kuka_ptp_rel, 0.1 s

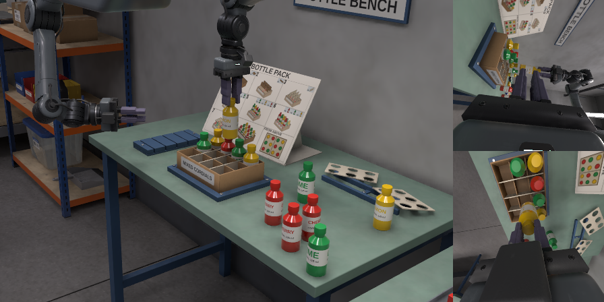R joints 83 9 -111 103 -70 -11 93, 356 -7 254, 0 0 -100, 100 0 0, 25. L joints -6 49 -96 80 81 31 -37, 200 236 170, 82 -57 0, 0 0 100, 14. Torso joints 670. Base. Camera -601 -1205 704, 58 73 -37, 79 -61 3

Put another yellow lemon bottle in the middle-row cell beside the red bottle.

R: PTP_REL {A1 -1.08, A2 -3.02, A3 -0.38, A4 -3.07, A5 0.42, A6 -0.03, A7 0.14}
R: GRIP(15.0)
L: PTP_REL {A1 0.01, A2 -0.08, A3 0.04, A4 -0.13, A5 -0.01, A6 0.01, A7 0.06}
